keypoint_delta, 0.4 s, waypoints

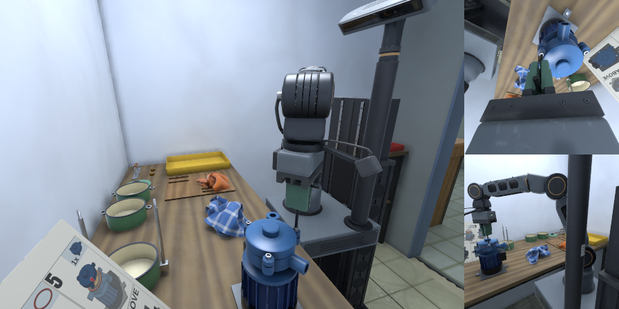R 118 201 343, 0 100 0, -57 0 -82, 5. Base. Camera 445, -1 30 95, 100 2 0

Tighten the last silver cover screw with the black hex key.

R501502500487499501511499501 B500500500
